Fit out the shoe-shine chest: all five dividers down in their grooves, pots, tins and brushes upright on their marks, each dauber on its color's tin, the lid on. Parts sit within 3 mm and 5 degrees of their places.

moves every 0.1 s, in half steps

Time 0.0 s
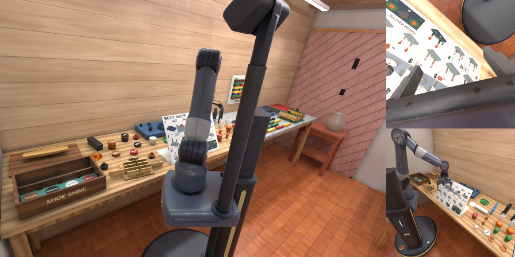C523 R528612533501600500510500401110e515513460

R500502500
B499499497
B498497491
B496494481
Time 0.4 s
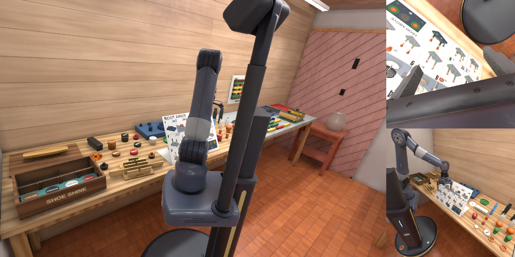C523 R530612533501600500509500400110e516513461

B494492471
B492489462
B490486453
B489484447
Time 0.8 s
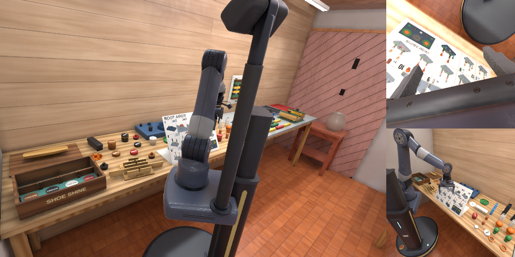C523 R546612537501600500496500400110e521513466

B487482438
B486481433
B484479427
B483478423
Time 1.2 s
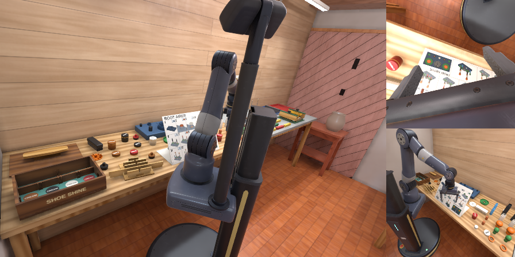C523 R572612540501600500476500403110e533513475

B482477420
B482477418
B482477418
B483478421
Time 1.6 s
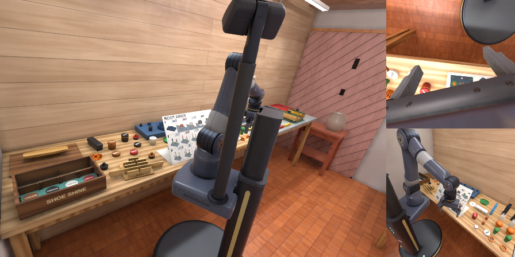C523 R604612536500600500453500412110e550513482

B483478420
B484479425
B484479427
B485480434
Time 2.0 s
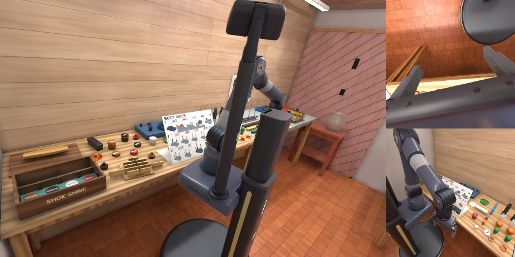C523 R628612527500600500436500423110e567513485

B487482440
B489485447
B490487454
B492489463
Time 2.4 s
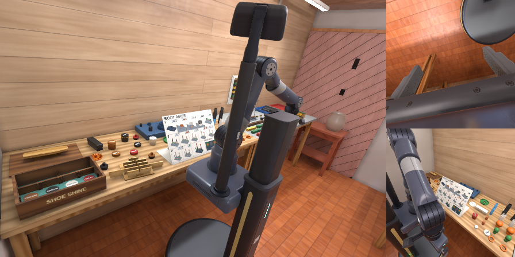C523 R646612516500600500424500434110e579513485

B494491471
B496494481
B498498491
hold
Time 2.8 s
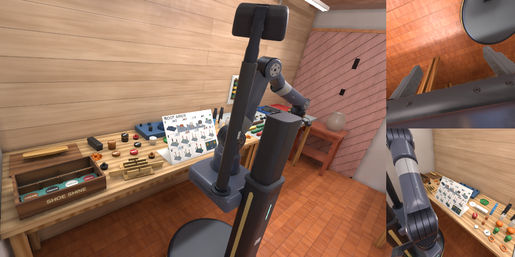C523 R653612511500600500421500439110e584513484

hold
hold
R491510523500510500460
R481518549500520500460
